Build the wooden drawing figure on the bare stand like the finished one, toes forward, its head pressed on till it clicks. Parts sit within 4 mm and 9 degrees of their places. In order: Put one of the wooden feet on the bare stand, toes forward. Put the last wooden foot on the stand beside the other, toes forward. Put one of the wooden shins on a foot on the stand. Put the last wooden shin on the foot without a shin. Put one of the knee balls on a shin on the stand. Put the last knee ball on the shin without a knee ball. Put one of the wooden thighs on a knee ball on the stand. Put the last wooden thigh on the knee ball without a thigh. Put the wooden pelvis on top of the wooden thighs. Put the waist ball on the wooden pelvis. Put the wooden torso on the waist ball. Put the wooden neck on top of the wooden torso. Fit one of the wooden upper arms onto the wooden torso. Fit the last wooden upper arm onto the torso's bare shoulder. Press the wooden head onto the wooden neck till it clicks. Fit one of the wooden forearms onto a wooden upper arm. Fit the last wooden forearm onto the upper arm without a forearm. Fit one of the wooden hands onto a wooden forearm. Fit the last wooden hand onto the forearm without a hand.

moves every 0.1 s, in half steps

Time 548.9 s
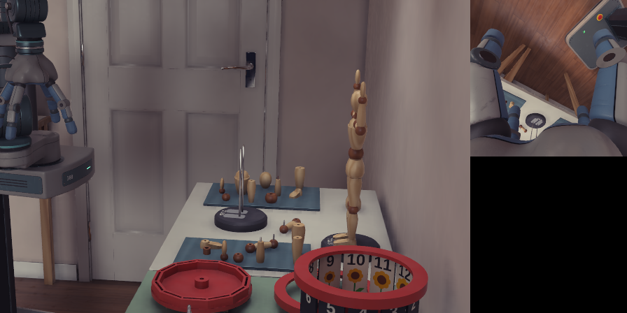C515 R393587638500600500527500596161t500407658i593500658m500593658r407500658e359531701

hold
R500494500
R500482500e500482500
R500466500e500464500
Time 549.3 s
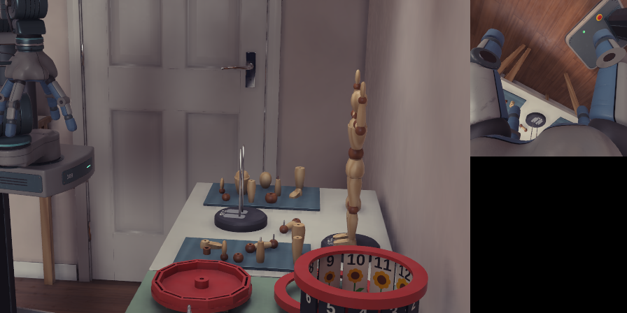C515 R393585638500600500527500596161t500407658i593500658m500593658r407500658e359530701

R500452500e500454500
R500446500e502456500
R500450500e502458500
R502456502e500458500
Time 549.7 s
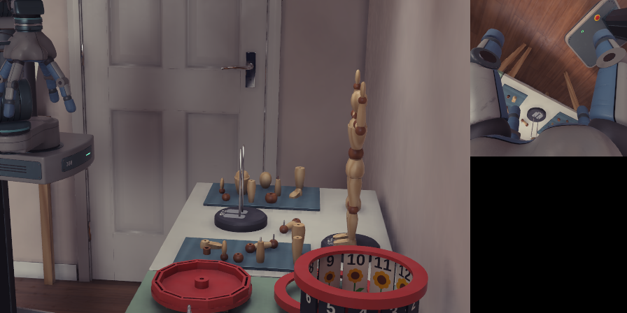C515 R393574638500600500527500596161t500407658i593500658m500593658r407500658e359521701

R500464502e498458500
R500478500e498464500
hold
hold
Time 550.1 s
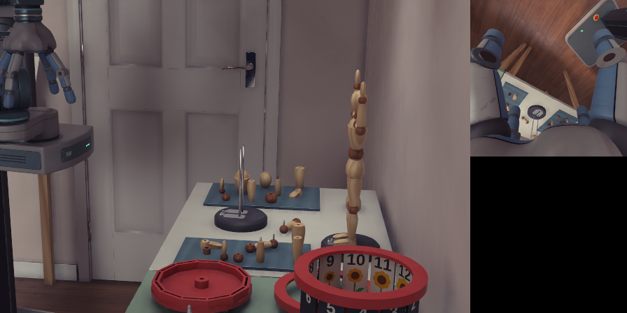C515 R393570638500600500527500596161t500407658i593500658m500593658r407500658e359514701

hold
hold
hold
B504500499
B515500497
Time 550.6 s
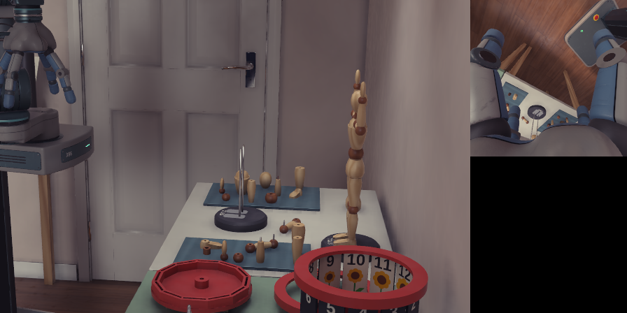C515 R393570638500600500527500596161t500407658i593500658m500593658r407500658e359514701

B530500494
B543500492
B552500490
B555499489
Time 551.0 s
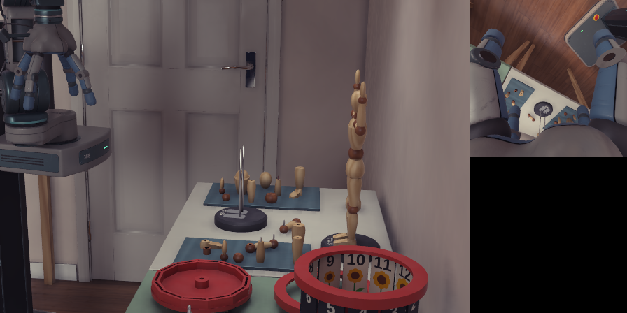C515 R408570632500600500529500596161t500407658i593500658m500593658r407500658e375514696

B553499489
B547500492
B536500495
B522500496
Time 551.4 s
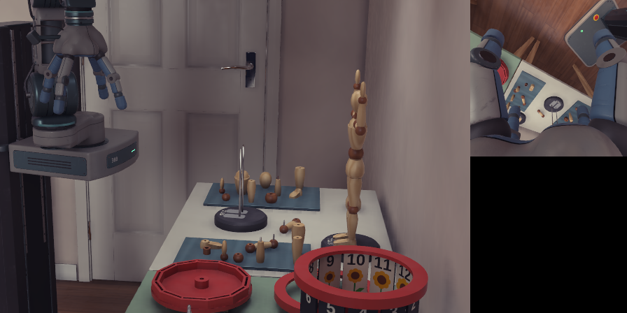C515 R425570624500600500531500595161t500407658i593500658m500593658r407500658e393514689

B509500501
B508500515
B517500534
B526501551
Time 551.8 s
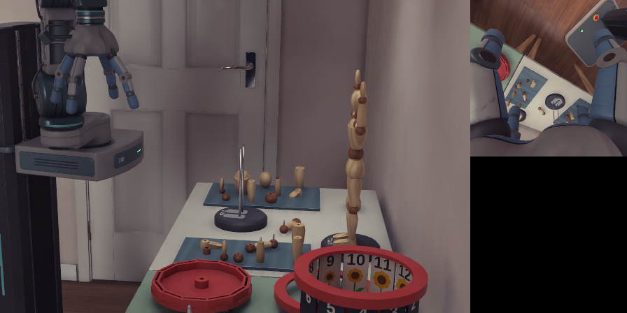C515 R433570625500600500528500596161t500407658i593500658m500593658r407500658e400514688

R510500500 B530502559
B529502556
B524501543
B515500525
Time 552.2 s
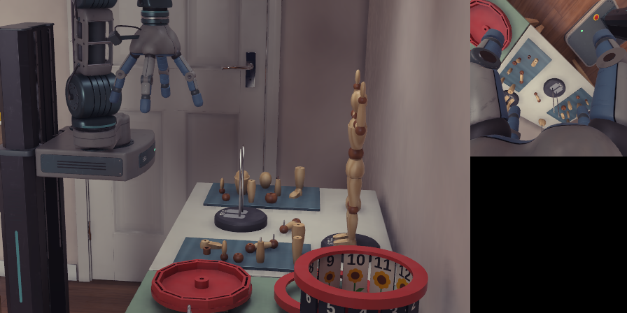C515 R465570632500600500511500599161t500407658i593500658m500593658r407500658e421514688

R496500499
R492500499
hold
hold
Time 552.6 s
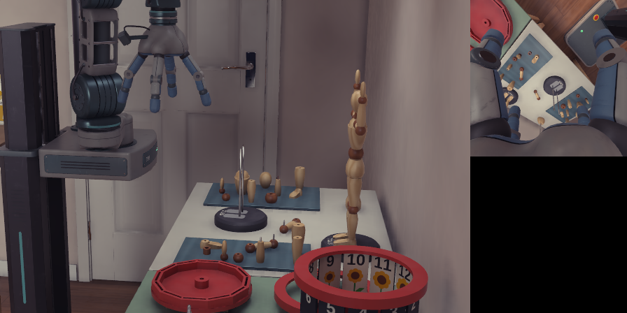C515 R467570632500600500510500599161t500407658i593500658m500593658r407500658e423514688

hold
hold
R500500500t500503500i497500500m500497500r503500500
R504506499500504500500t500512500i488500500m500488500r512500500
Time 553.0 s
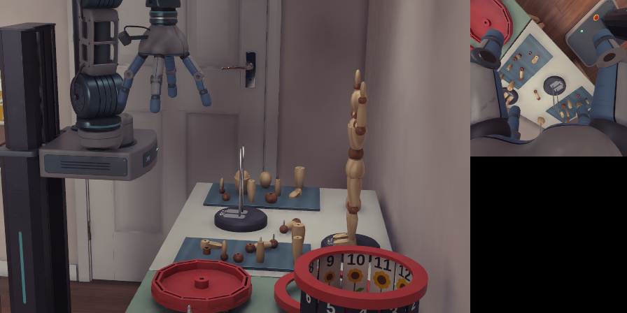C515 R467570632500600500510500599161t500407658i593500658m500593658r407500658e423514688

R510530500500510500500
R516558499500518500500t500511500i489500500m500489500r511500500
R522584500500524500500t500511499i490500499m500490499r510500499
R526598499500528500500t500511500i489500500m500489500r511500500
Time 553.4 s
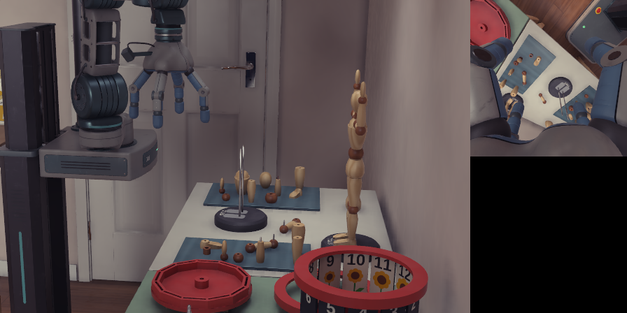C515 R470581632500600500522500598138t500422658i579500658m500579658r421500658e425514687

R528604499500530500500t500511500i489500500m500489500r511500500
R530604499498530500500t500512500i489500500m500489500r511500500
R533602500498530498500t500512500i489500500m500489500r511500500
R533602500500530498500t500511500i489500500m500489500r511500500
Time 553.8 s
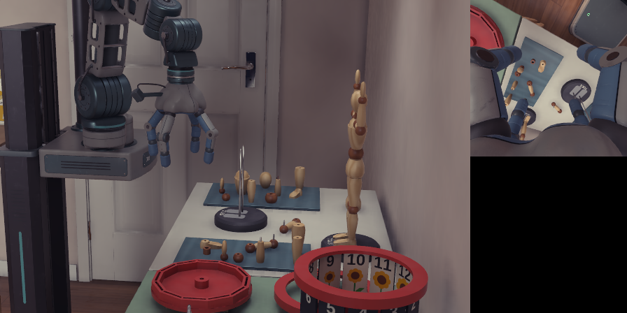C515 R477604632500600500543500590111t500437658i566500658m500566658r434500658e432515683

R535602502500530498500t500512500i489500500m500489500r511500500
R539602501498530500500t500512500i489500500m500489500r511500500
R537602502498528500500t500512500i488500500m500488500r512500500
R533602500500526498500t500512500i488500500m500488500r512500500
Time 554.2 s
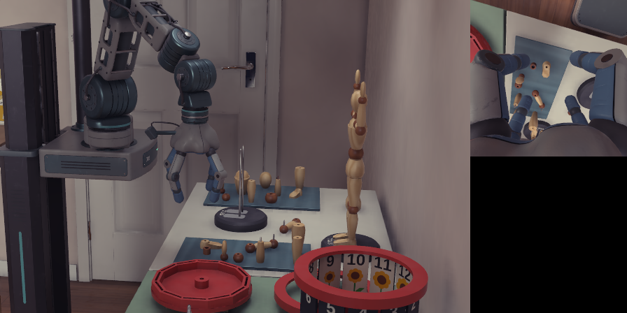C515 R485626632499600500561500579084t500451658i554500658m500554658r446500658e444519675

R526602499500518498500t500512500i488500500m500488500r512500500
R520596499t500513500i487500500m500487500r513500500
R510574500t500506500i487500500m500487500r513500500
R504548499t500506500i489500500m500489500r511500500
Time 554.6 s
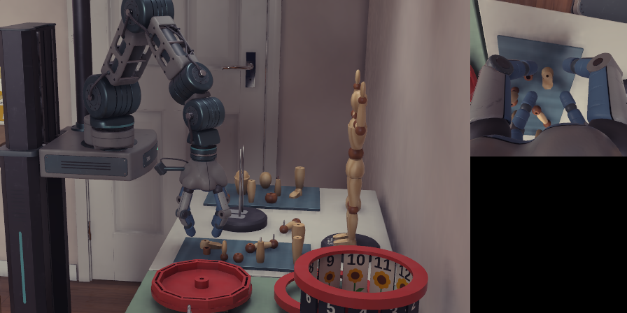C515 R489645632500600501567500574056t500465658i539500658m500539658r460500658e455527666

R500522500t500510496i485500495m500485495r515500495
Rt500503500i496500500m500496500r504500500
Ri499500500m500499500r501500500
Rt500496502
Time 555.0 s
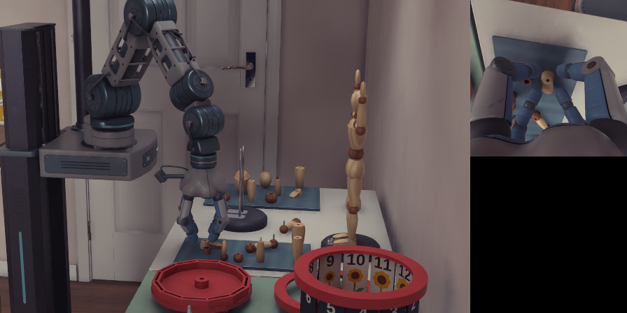C515 R489648632500600500567500574043t500469657i531500657m500531657r469500657e456528665

R500502500
R500508498
R500516498
R500520498500502500500
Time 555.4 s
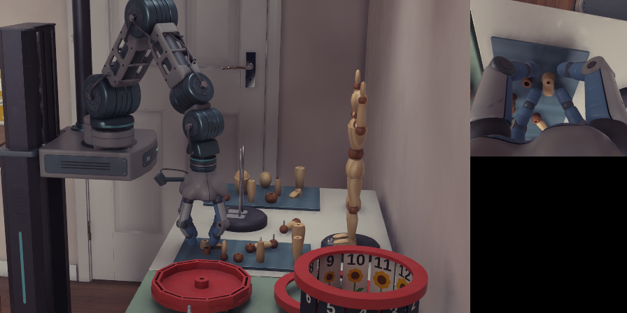C515 R489650632500600500567500574045t500468658i532500657m500531657r468500657e457529664

R498518500
R500510500
R500506500
R500502500
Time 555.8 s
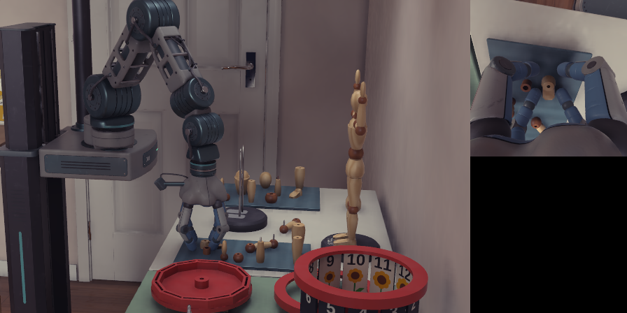C515 R489653632500600500568500573045t500468658i532500657m500531657r468500657e458530663

hold
Rt500506500i495500500m500495500r505500500
Rt500502499i498500499m500498499r502500499
Rt500505498i493500498m500493498r507500498
Rt500505500i496500500m500496500r504500500
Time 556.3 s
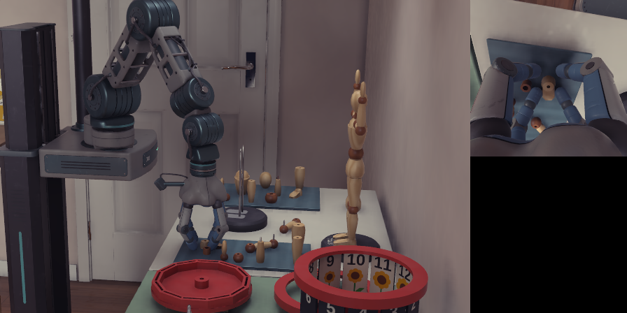C515 R489653632500600500568500573038t500471657i528500657m500528657r472500657e458530663

Rt500503501i497500501m500497501r503500501
Rt500502501i498500501m500498501r502500501
Rt500504501i497500501m500502501r498500501
Rt500501500i499500500m500499500r501500500
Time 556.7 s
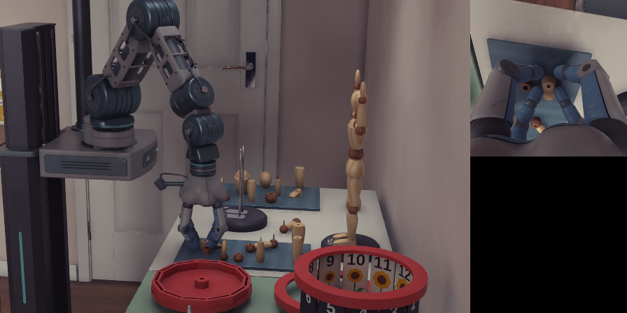C515 R489653632500600500568500573031t500476658i524500657m500526658r474500658e458530663

Rt500503498i496500498m500495498r505500498
Rt500505497i492500496m500489496r511500496
Rt500507497i490500495m500488495r512500495
Rt500505498m500489495
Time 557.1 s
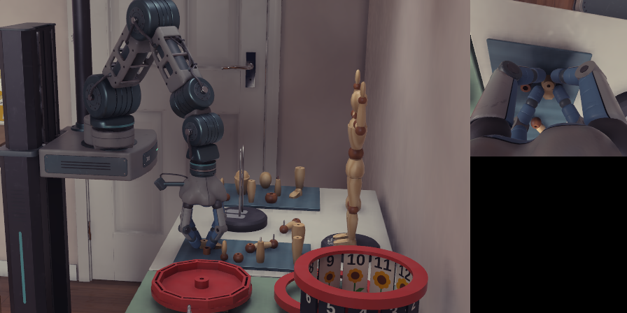C515 R489653632500600500568500573023t500482655i517500654m500523657r476500657e458530663

hold
hold
hold
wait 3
R500488500500508500500
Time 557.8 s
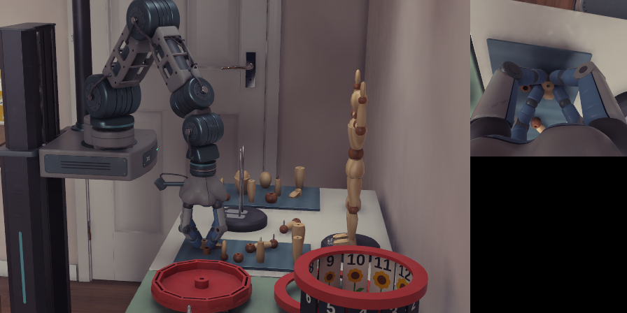C515 R489652632500600500568500573021t500483654i515500653m500523656r476500657e458530663

R500478500500518500500
R500470502500530500500
R501468504500536500500
R501468506500538500500
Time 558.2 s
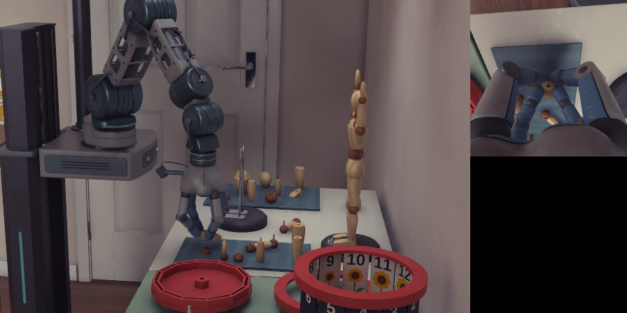C515 R489646632500600500583500556021t500483654i515500653m500523656r476500657e456527666

R501468506500538500500e487486517
R501468508500538502500e485488517
R501468508500538500500e489486516
R504470510500538500500e491486518
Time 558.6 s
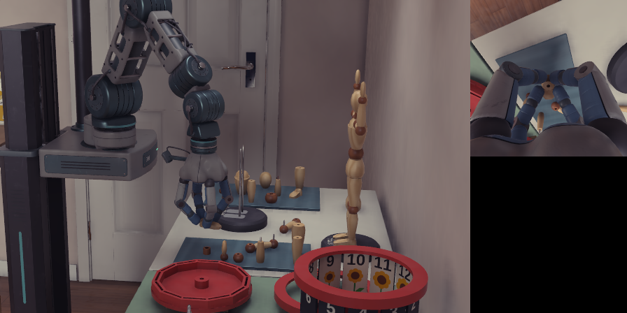C515 R489639634500600500595500530021t500483654i515500653m500523656r476500657e453524670

R504470510500538500500
R504470511500538500500
R502470512500538500500
R504470513500538502500
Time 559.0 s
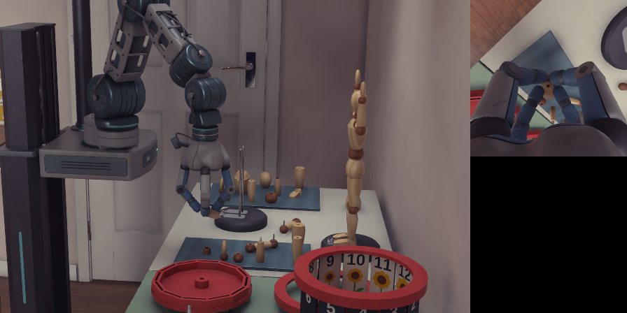C515 R490633636500600499600500502021t500483654i515500653m500523656r476500657e451521674

R504470513502538502500
R506472513502538500500
R504472513500538500500
R505472515500538500500
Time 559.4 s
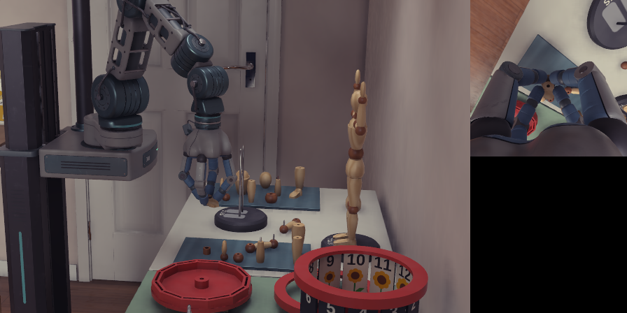C515 R491627639500600500597500474021t500483654i515500653m500523656r476500657e450518679

R505472515500538500500
R505472515500538500500
R507472517500538500500
R507474517500538500500
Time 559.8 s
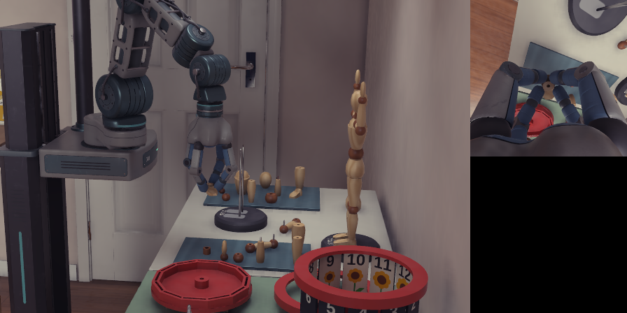C515 R492621643500600500585500448021t500483654i515500653m500523656r476500657e448516684

R509474517500538500500
R507474517500538500500
R509474519500538500500
R508476521502538502500
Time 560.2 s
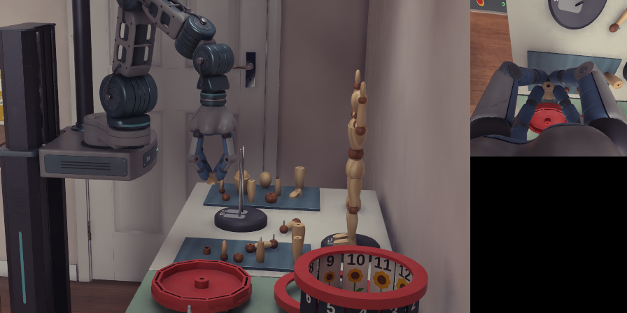C515 R494615646500600500567500426021t500483654i515500653m500523656r476500657e447515689

R509476519502538500500
R509476519500538500500
R510476521500538500500
R512478522500538500500
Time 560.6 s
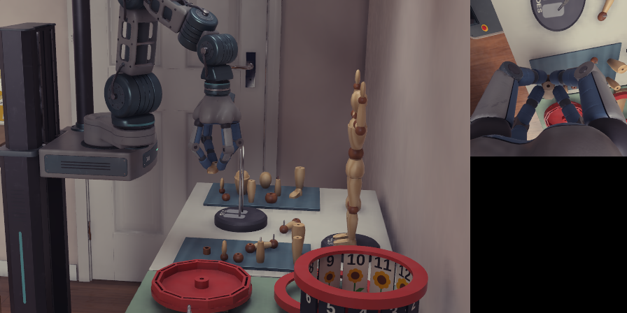C515 R496610651500600500543500410021t500483654i515500653m500523656r476500657e447514694

R510478521500538500500
R510478521500538500500
R512480522500538500500
R514480522500538500500
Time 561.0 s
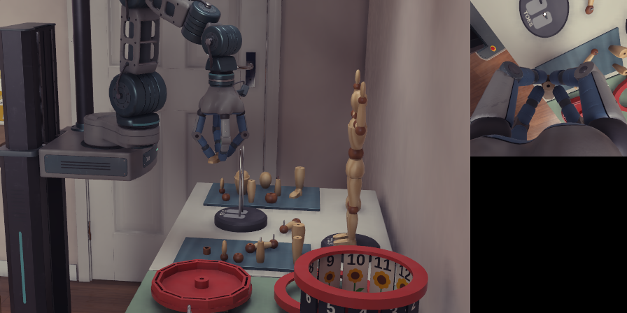C515 R498606655500600500516500401021t500483654i515500653m500523656r476500657e447514698

R512480522500538502500
R514482524500538502500
R514482524500538500500e500500512
R514484524500538500500
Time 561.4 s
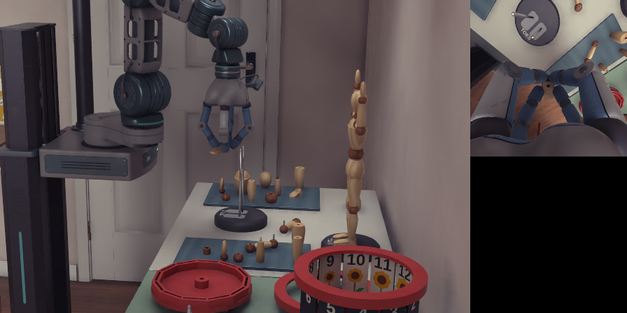C515 R501602660500600500488500401021t500483654i515500653m500523656r476500657e447514702

R514484524500538500500
R517486526500538500500
R517488527500536500500
R517490526502538500500
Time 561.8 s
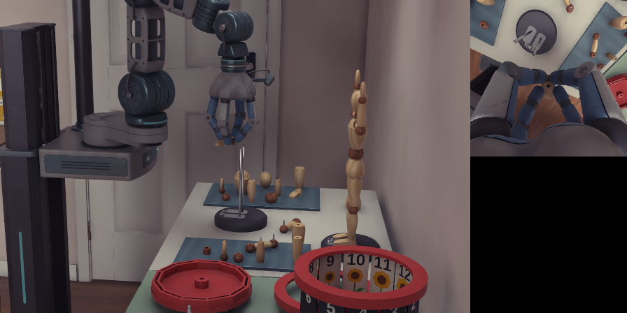C515 R505599666500600500461500408021t500483654i515500653m500523656r476500657e448514706

R519492525500538500500
R519496525500538500500
R519500527500538500500
R519506525500538500500
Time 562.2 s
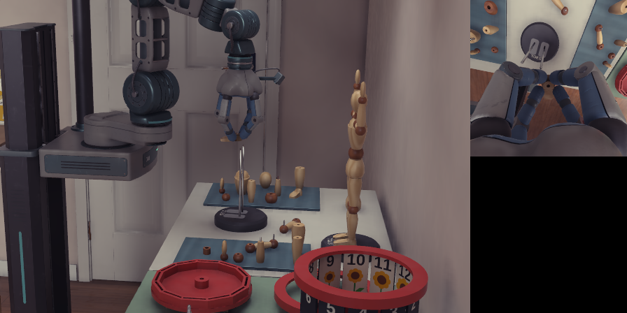C515 R509598671500600500437500423021t500483654i515500653m500523656r476500657e451514709

R518512521500538500500
R513518514500534500500
R506520509500530500500
R503514504500518500500
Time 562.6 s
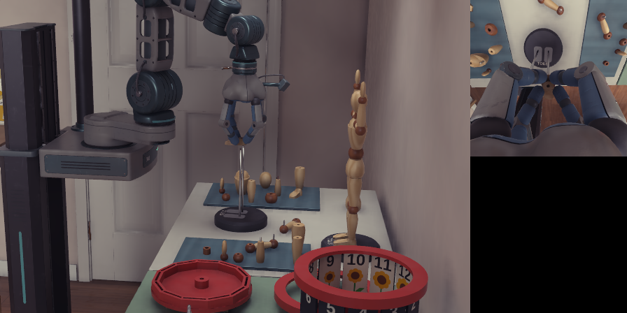C515 R511602674500600500420500440021t500483654i515500653m500523656r476500657e454514711

hold
R500500500
hold
hold
R498504500500502500500
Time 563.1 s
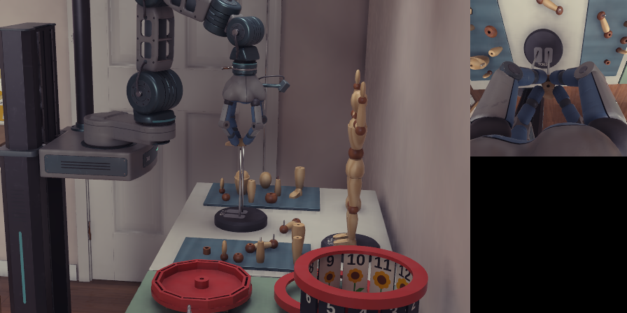C515 R511602674500600500420500441021t500483654i515500653m500523656r476500657e454514711

R496510501
R498514502500502500500
R500518502
R500528500
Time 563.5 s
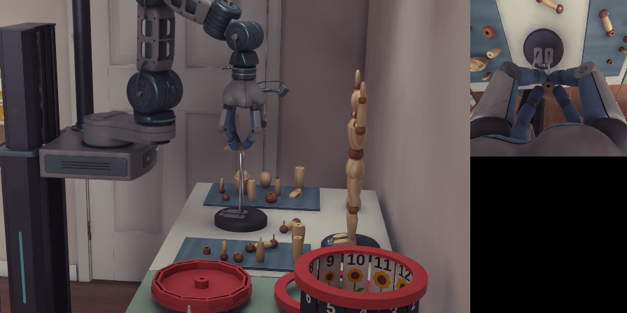C515 R511606674500600500419500442021t500483654i515500653m500523656r476500657e455514711

R500544500
R500566500
R500582500
R500586500
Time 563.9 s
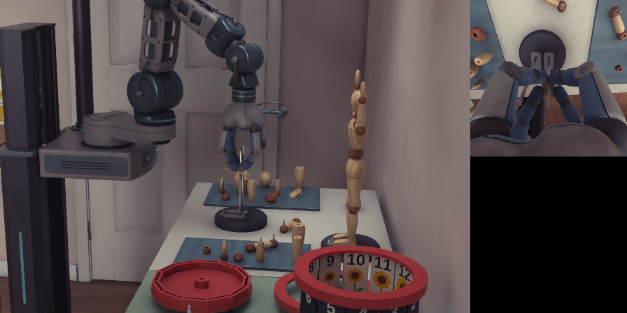C515 R511621674499600501419500442021t500483654i515500653m500523656r476500657e460514708

R500580500
R498560500
R498536500
R500516500
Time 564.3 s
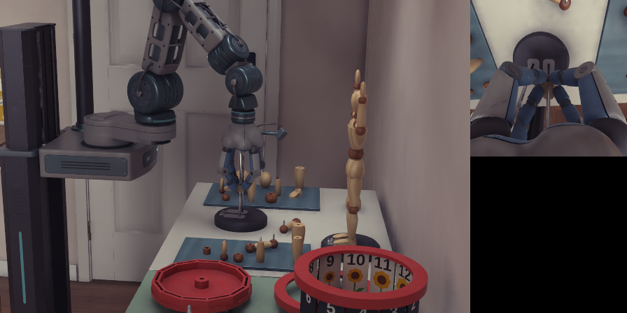C515 R511632674500600500419500442021t500483654i515500653m500523656r476500657e468516703

hold
R500500500
hold
Ri499500500
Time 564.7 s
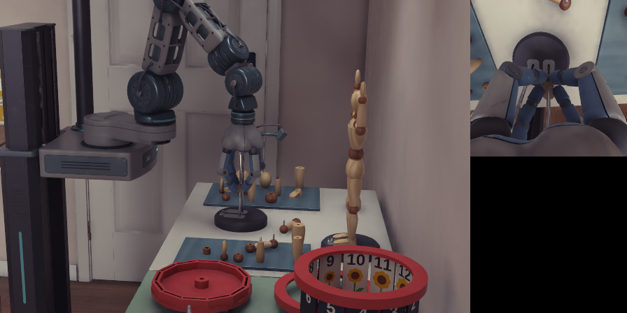C515 R511632674500600500419500442021t500483654i515500653m500523656r476500657e468516703

Rt500496501i503500501m500494497r506500497
Rt500490502i510500503m500502499r498500499
Rt500487503i515500504m500507501r493500501
Rt500489502i514500504m500508501r493500501
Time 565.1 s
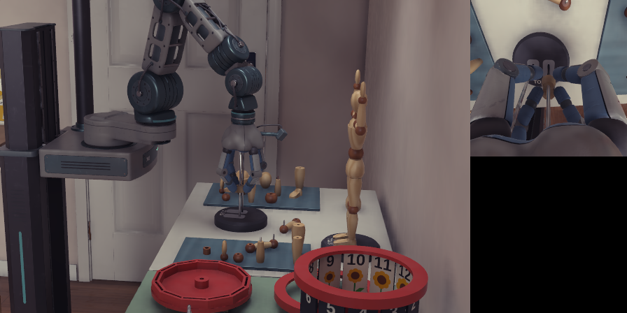C515 R511632674500600500419500442035t500473657i525500656m500527656r473500657e468516703

Ri509500502m500508501r493500501
Rm500504501r497500501
Rm500501500r499500500
hold
Rm500499500
hold
R500498500
R500484500
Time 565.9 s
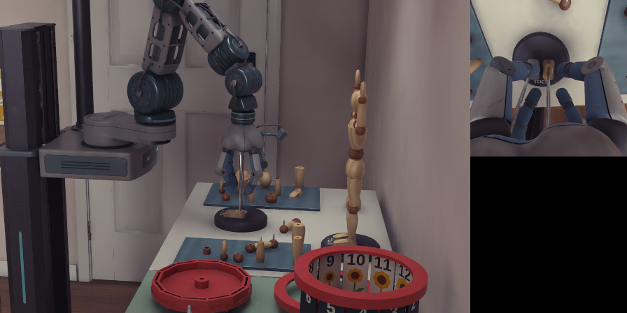C515 R511632674500600500419500442044t500469657i531500657m500531657r469500657e468516703

R500466500
R500436500e459490519
R502412500500498500500e448488525
R504398501500488500500e450492527
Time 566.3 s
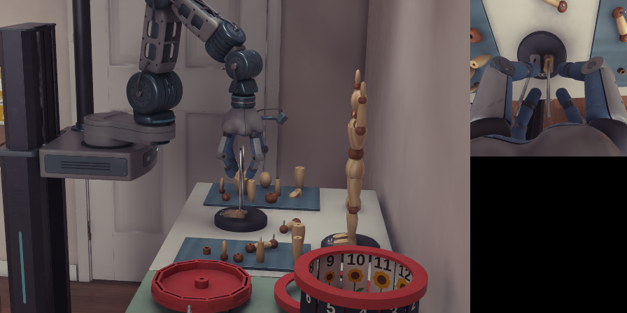C515 R511619674500600500419500441044t500469657i531500657m500531657r469500657e460514707

R511398504500478500500e461494521
R521414515500472502500
R529434527500472502500
R540464546500472502500
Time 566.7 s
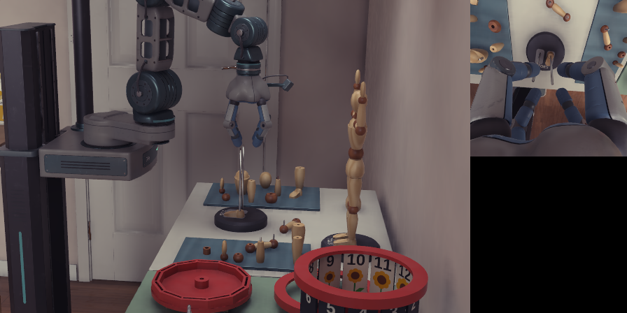C515 R515601677500600500431500428044t500469657i531500657m500531657r469500657e455514711

R547488561500470500500t500499500i501500500m500501500r499500500
R553516572502468500500
R554536578502464500500
R554550578500462500500
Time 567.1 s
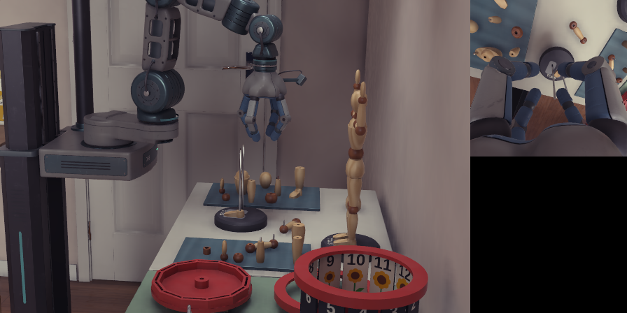C515 R525603692500600500450500413045t500468657i532500657m500532657r468500657e461514714

R550558577500462500500
R545564573500464500500
R543568570502464498500
R540572568502462498500
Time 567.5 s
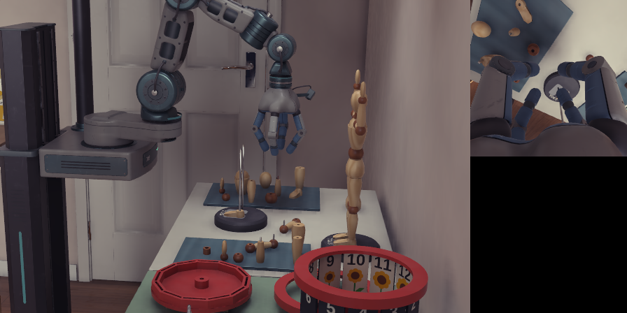C515 R535617707499600500475500403046t500468657i532500657m500532657r468500657e474516717

R538574566500462498500
R535578563500464498500
R535580559500464498500
R530582554502464500500
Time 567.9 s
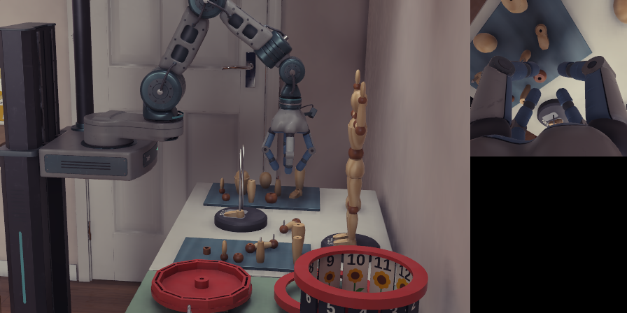C515 R543633721499600500503500400046t500468657i532500657m500532657r468500657e489522723

R526580546502468498500
R517564529500480498500
R508544513500492498500
R503522504
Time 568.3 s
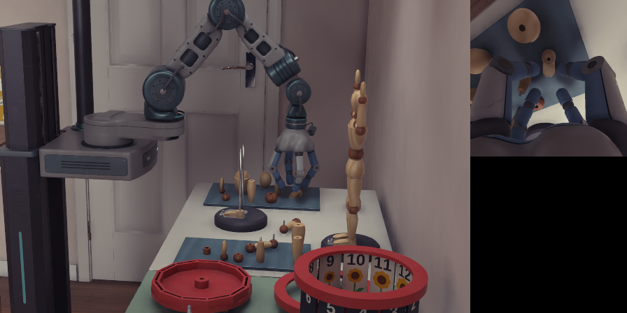C515 R547647728499600500519500402046t500468657i532500657m500532657r468500657e499528726

hold
hold
hold
hold
hold
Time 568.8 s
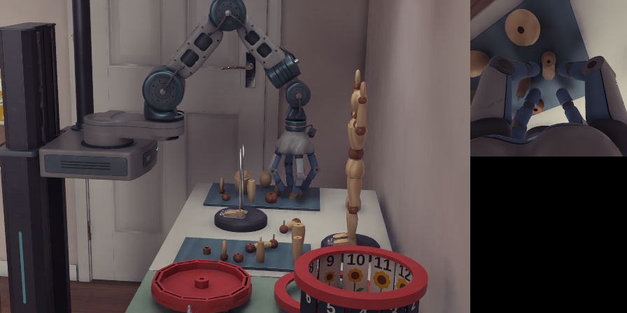C515 R547648728500600500518500402046t500468657i532500657m500532657r468500657e500529726

R500500498
hold
hold
hold
R500508500500498500500
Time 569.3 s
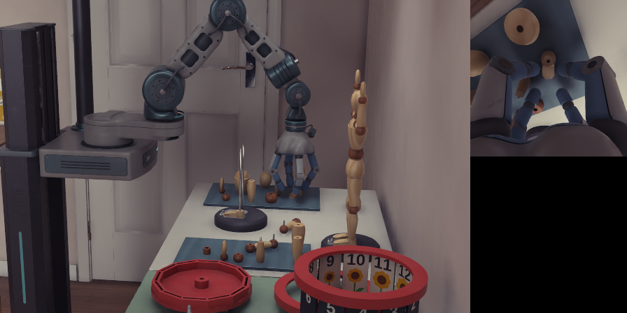C515 R547648728500600500519500402046t500468657i532500657m500532657r468500657e500529726

R498518500
R500522500
R500520500
R500512500
